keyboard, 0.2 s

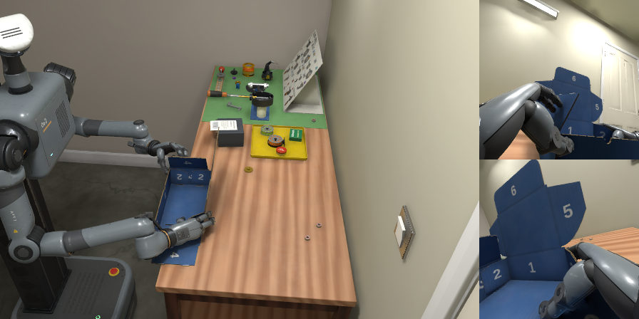R -120 1069 1060, 19 48 86, 96 -29 -5, 82, tips 23 -2 121, 28 97 125, 6 95 125, -13 41 67. L -216 995 1266, 40 29 -87, -75 65 -13, 62, tips 15 -5 123, 27 -84 125, 6 -84 125, -13 -41 62. Base. Camera 1893, 2 61 80, 100 -3 0

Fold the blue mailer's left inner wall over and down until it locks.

R> z8 index 0 -1 1 L> d3 f1 s5 i4 e6 j5 x2 index 0 -1 0 middle 0 -1 0 ring 0 0 1
